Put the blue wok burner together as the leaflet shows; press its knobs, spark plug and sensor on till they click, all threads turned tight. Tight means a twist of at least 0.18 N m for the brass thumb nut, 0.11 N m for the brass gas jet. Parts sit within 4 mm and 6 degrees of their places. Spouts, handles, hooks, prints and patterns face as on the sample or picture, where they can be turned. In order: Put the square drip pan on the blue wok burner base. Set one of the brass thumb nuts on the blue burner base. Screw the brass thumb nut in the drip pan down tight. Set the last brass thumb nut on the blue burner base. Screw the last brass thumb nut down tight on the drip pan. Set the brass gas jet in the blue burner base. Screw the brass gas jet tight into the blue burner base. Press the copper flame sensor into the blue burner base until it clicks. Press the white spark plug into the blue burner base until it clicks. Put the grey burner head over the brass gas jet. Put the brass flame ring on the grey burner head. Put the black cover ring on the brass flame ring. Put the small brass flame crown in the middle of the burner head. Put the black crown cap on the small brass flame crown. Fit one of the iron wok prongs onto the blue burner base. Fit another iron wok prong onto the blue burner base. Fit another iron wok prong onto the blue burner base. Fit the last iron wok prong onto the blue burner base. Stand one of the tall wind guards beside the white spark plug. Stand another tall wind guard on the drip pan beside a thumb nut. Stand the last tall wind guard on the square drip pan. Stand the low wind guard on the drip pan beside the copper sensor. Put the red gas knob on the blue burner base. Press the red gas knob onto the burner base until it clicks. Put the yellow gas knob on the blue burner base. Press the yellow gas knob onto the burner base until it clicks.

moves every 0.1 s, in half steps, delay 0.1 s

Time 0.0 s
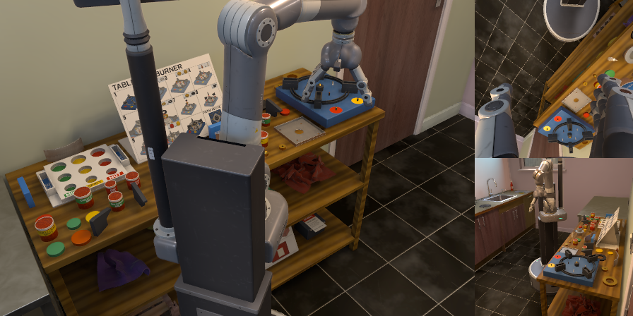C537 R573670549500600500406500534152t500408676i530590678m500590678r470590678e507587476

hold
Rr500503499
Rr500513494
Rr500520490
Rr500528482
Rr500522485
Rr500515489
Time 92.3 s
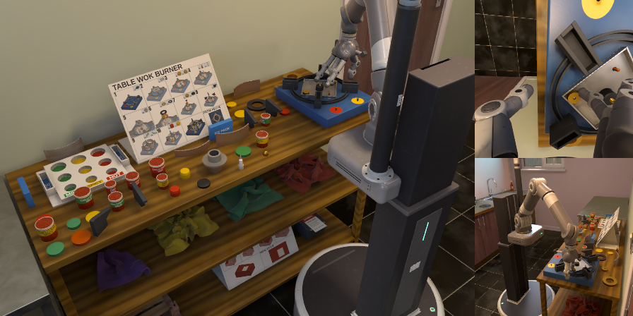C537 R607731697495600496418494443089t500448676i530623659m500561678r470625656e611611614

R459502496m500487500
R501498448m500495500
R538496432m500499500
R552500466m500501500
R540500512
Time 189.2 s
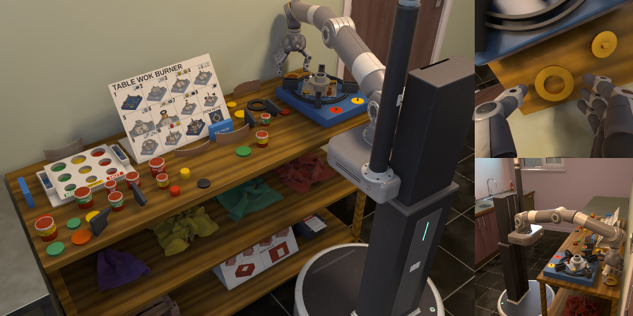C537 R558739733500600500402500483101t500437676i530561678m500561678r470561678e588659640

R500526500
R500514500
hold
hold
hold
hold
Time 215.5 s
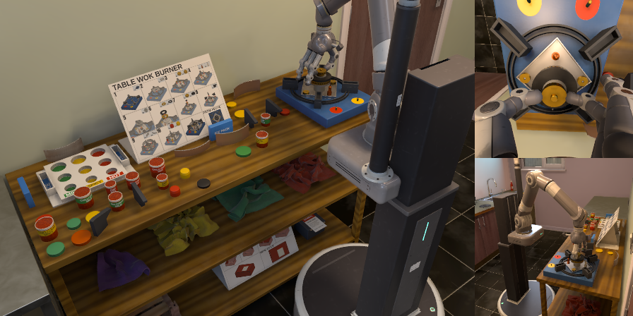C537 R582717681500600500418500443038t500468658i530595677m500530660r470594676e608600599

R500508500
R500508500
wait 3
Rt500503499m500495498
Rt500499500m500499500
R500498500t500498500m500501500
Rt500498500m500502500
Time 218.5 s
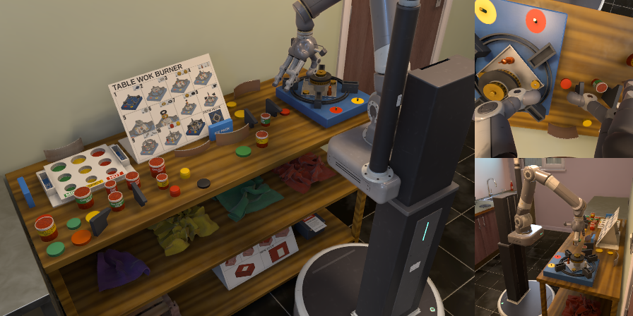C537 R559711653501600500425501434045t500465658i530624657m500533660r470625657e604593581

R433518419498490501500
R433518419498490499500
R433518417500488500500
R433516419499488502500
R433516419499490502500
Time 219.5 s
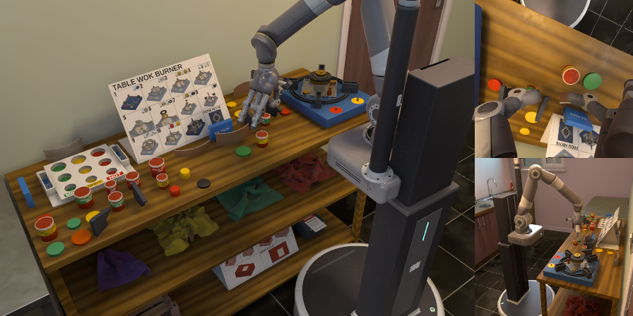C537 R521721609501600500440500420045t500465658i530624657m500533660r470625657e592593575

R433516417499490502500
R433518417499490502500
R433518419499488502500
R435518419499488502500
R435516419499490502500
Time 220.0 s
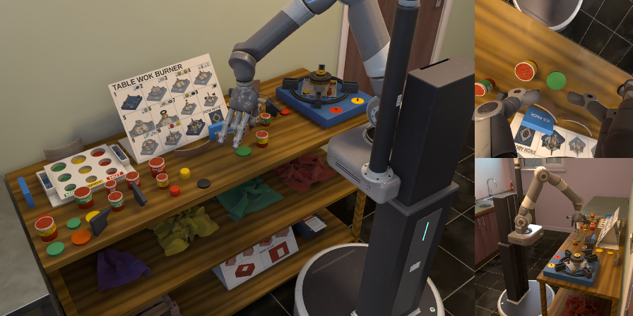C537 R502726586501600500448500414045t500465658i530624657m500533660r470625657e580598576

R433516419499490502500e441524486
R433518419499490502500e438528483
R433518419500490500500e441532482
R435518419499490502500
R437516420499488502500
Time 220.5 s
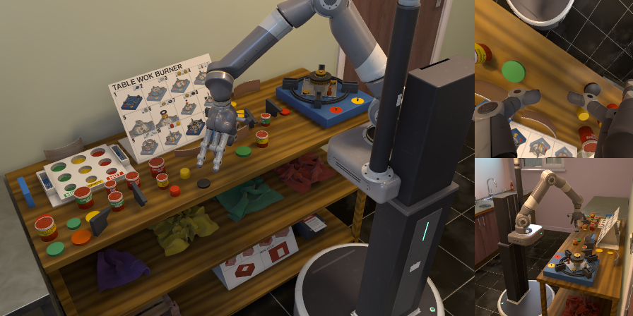C537 R483731564501600500457501410045t500465658i530624657m500533660r470625657e563605572

R439518425499490502500
R445522433499492502500
R460526452499494502500
R477526472499496502500
R491516489
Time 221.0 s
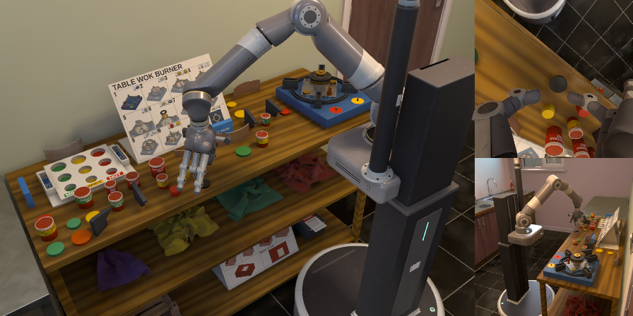C537 R467737546501600500465501406045t500465658i530624657m500533660r470625657e549616566

hold
hold
hold
hold
R499512502500498500500
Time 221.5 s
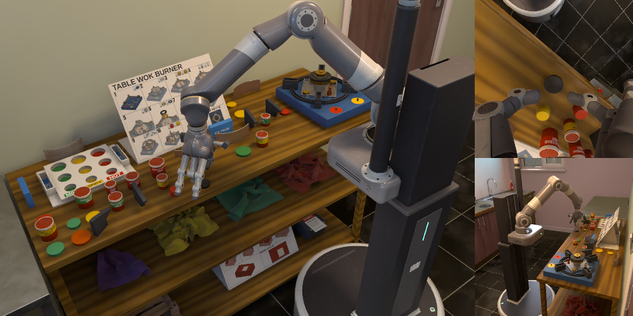C537 R466739544500600500465500406045t500465658i530624657m500533660r470625657e547617566

R497524503
R498536501
R500540500498500499500
R500532500
R500522500
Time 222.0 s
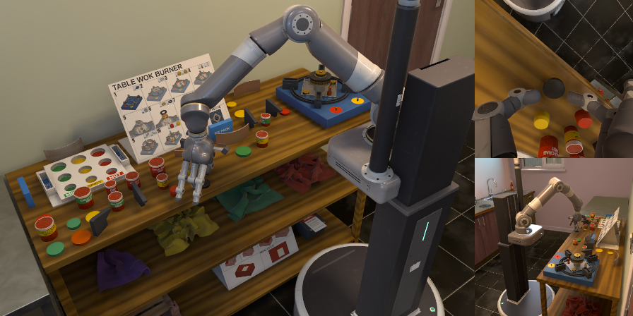C537 R465746544500600500466500406045t500465658i530624657m500533660r470625657e544621567

R500510500
hold
R502500501
hold
Rt500506500m500496500
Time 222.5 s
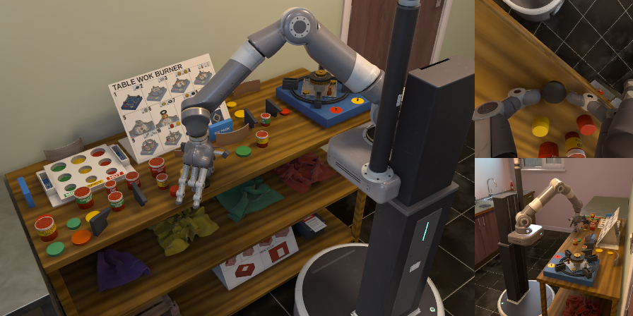C537 R465749544500600499466499406045t500465658i530624657m500533660r470625657e543622567

Rt500512500m500488500
hold
Rt500501499m500499499
Rt500501498i500496504m500496497r500496503
Ri500493506m500497497r500494505
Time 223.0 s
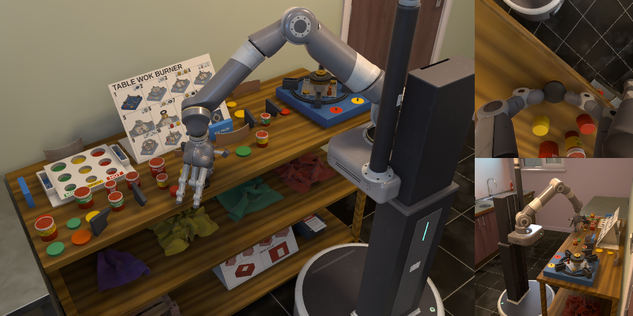C537 R465748544500600499466499406035t500471659i530624657m500529661r470625657e543622567

Rr500493506
Ri500495504r500492506
R500500500i500495504r500493505
Ri500495504
Rr500496503
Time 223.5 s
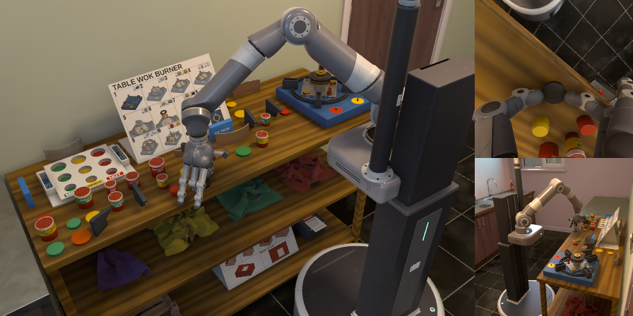C537 R465749544500600499466499406035t500470658i530617663m500529659r470616664e543622567

R501496502
R508482509
R517466520t500503499m500496499
R535458544
R553460564
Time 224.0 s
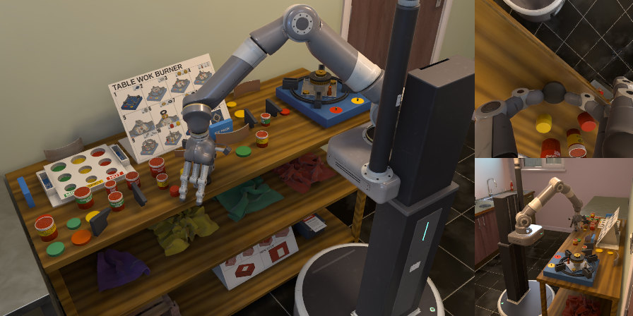C537 R467745546500600499466499406035t500470658i530613667m500528659r470611668e546619568

R564468578500502500500
R567474581
R567478581501502498500
R567478581
R569480582501502498500
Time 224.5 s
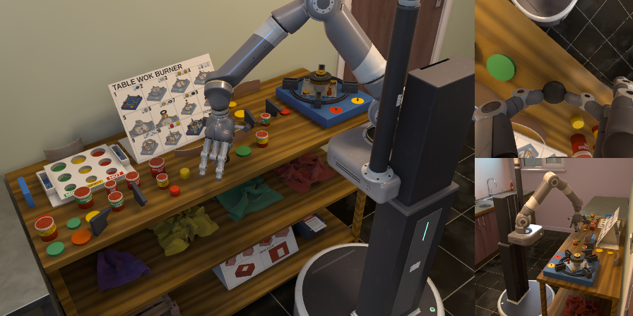C537 R484737566499600500465499406035t500470658i530613667m500529660r470611668e562607576

R569480582
R567478581501502498500
R567478581
R567478583501502498500
R567478583
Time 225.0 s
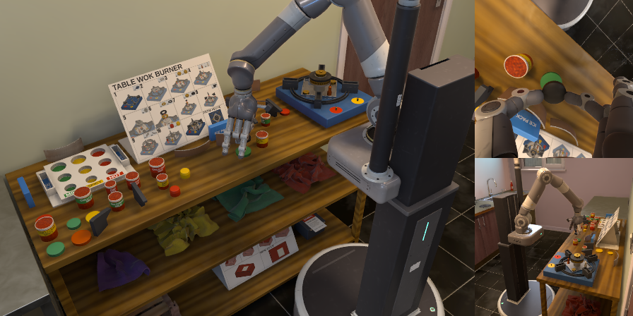C537 R503731589500600500464500407035t500470658i530613667m500529660r470611668e579599579

R567478581500504500500
R567480581
R567478583501502498500
R567480581
R567478581501502498500
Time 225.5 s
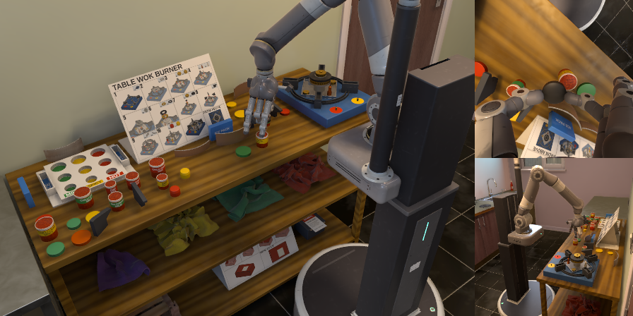C537 R521726609499600499462499407035t500470658i530613667m500529660r470611668e593594579

R569478582
R567478583500502500500
R567480583
R569480584501502498500
R567478581
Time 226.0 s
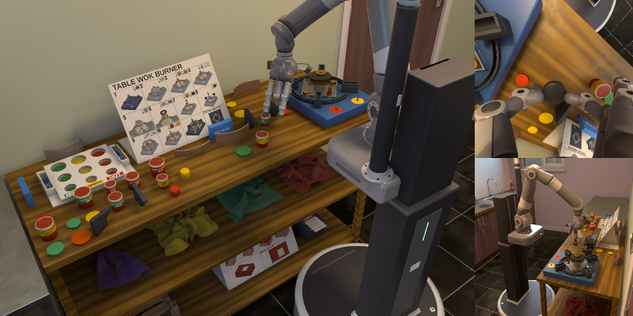C537 R542719634499600499461499408035t500470658i530613667m500529660r470611668e602593580

R567478581502504499500
R567478581
R567480581500502500500
R567480581
R567480583501502498500
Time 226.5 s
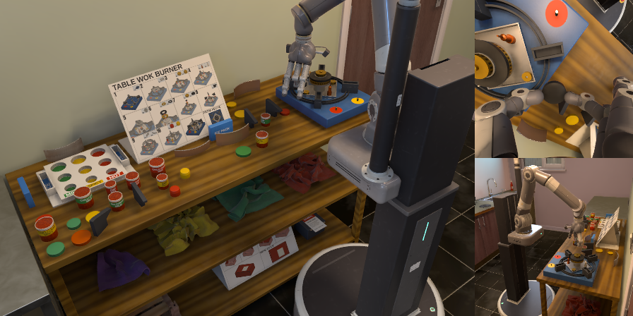C537 R561713656500600499459499409035t500470658i530613667m500529660r470611668e607594585

R565480581
R565484576502502501500
R558488570502502501500
R543500551
R526514531
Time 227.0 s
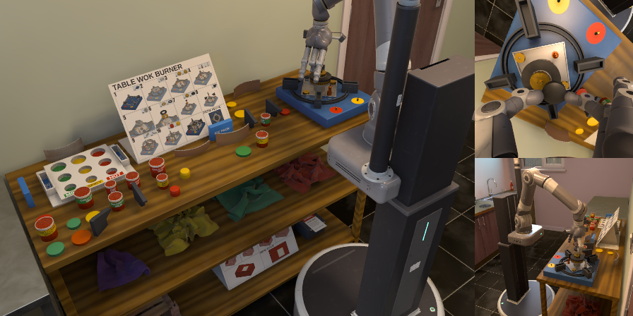C537 R579709677499600499458499409035t500470658i530613667m500529660r470611668e611597594

R510512514
hold
hold
hold
R500500500
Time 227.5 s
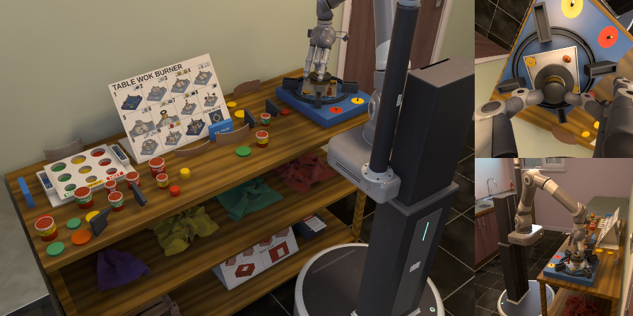C537 R582711681500600500458500409035t500470658i530613667m500529660r470611668e612599597

R500504500498502499500
R500506500
R500508500
R500508500
R500508500
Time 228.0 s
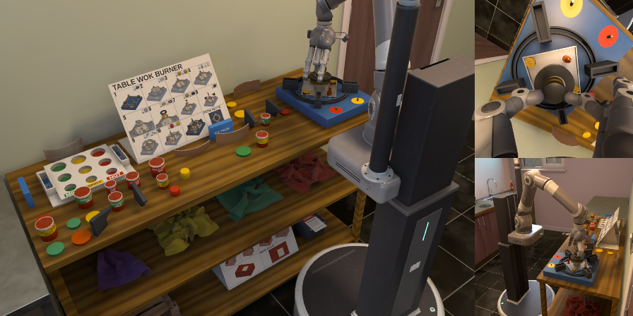C537 R582712681500600499457499410035t500470658i530613667m500529660r470611668e612600598

R500510500
R500510500
R500508500
hold
hold
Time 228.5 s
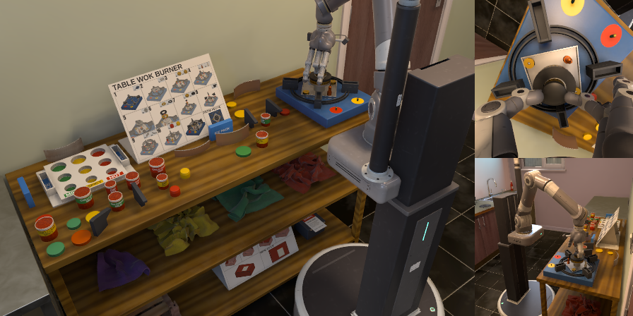C537 R582714681500600499457499410035t500470658i530613667m500529660r470611668e612600599

Rm500497499
Rt500501500m500499500
R501500498t500499500m500501500
Rt500497500m500502500
Rt500496500m500504500
Rt500496500i500502498r500502498
Rt500497500i500507495r500508494
Ri500509493r500511492
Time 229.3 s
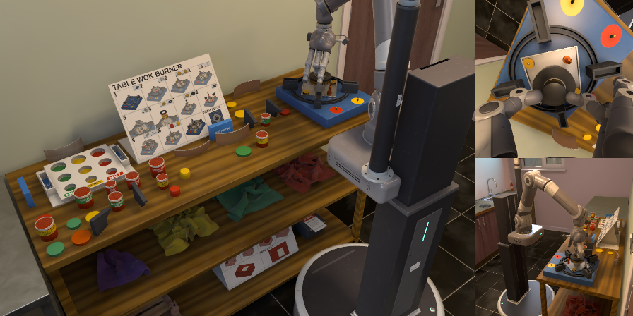C537 R582715681500600499457499410041t500467658i530613667m500532660r470611668e612600599

Ri500509493r500510492
Rt500499500r500507494
Ri500503497
Ri500502498
hold
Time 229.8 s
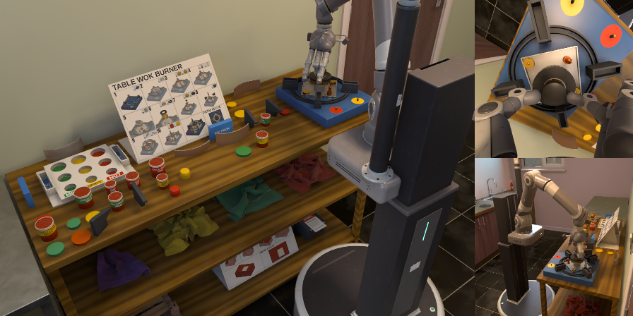C537 R582715681500600499457499410044t500465658i530623658m500533660r470623658e612600599

Ri500504496r500501499
R500496500i500504496
R500484500
R500470500i500504496
R500466500i500503497
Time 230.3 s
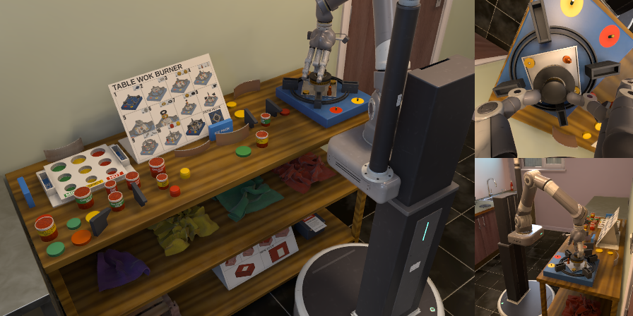C537 R582712681500600499457499410044t500465658i530622660m500533660r470624657e612600598

R500470500
R499482502
hold
R500500500
hold
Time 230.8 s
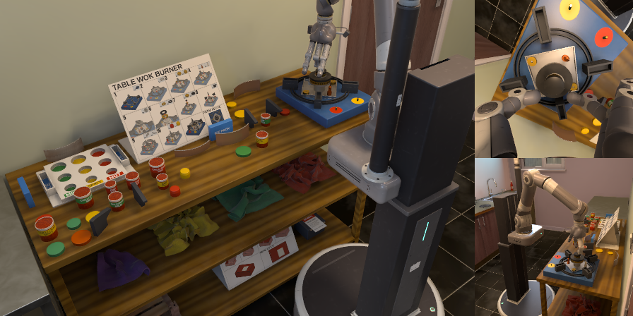C537 R582707681500600499457499410044t500465658i530621660m500533660r470624657e612599596

Rt500499501i500505496m500501501
Rt500493508i500500499m500507507r500496504
Rt500476518i500490508m500525517r500485512
Rt500459519i500475516m500544518r500473518
Rt500454512i500471517m500548510r500472517
Rm500533502r500479511
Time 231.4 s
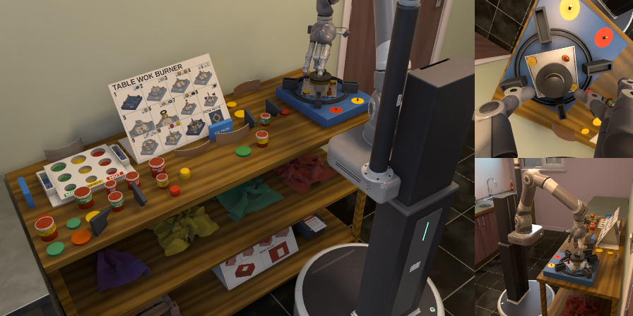C537 R582707681500600499457499410088t500445674i530614666m500557676r470612667e612599596

Rt500479498i500488505m500515499r500489505
Rt500490497m500505499
Ri500498501
Rt500502499i500494500m500495500r500495500
R512494508498504499500t500511499i500487500m500487500r500487500
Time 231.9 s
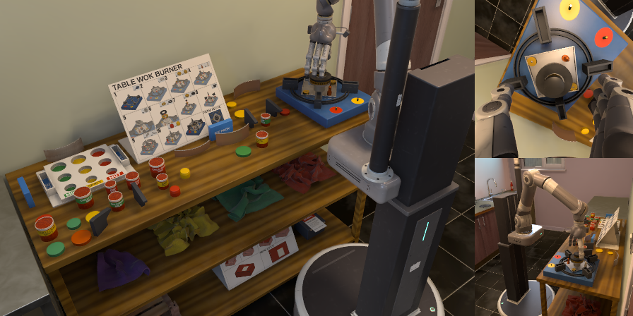C537 R582707681500600499457499410152t500409676i530591678m500590678r470591678e612599596

R526486518498506499500t500512500i500487500r500488500
R543478530500510500500t500510500i500488500m500489500r500488500
R557472538500514500500t500507500i500488500m500488500r500488500
R562470542500514500500t500506500i500488500m500488500r500488500
R561472542500512500500t500506500i500488500m500488500r500488500
